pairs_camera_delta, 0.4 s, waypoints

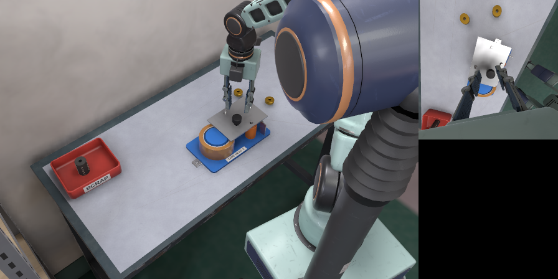R 82 -103 1207, 2 63 78, 96 21 -19, 42. Base. Camera 997, 0 -64 -77

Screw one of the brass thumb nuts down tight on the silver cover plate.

position x=+9 y=-102 z=+97 rotation rx=-0.5 ry=-5.0 rz=-6.0 grip=+2 | base forward=+0 left=+0 turn_left=+0.0
